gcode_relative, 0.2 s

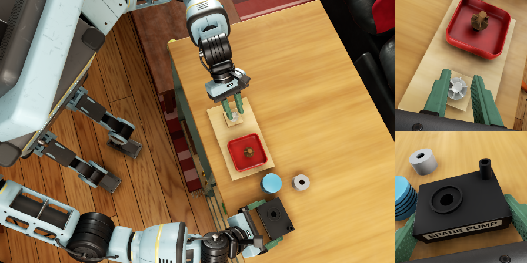R 753 36 20, 52 70 -49, 80 -60 -2, 100. L 515 260 71, 56 -34 -76, -52 -85 0, 27. Camera 564 -84 972, -12 25 -96, 87 49 2

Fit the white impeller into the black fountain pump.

T1 G91 G1 X0.0 Y0.0 Z0.0 A0.0 B0.0 C0.0 S85.0
T2 G91 G1 X0.0 Y0.1 Z-10.2
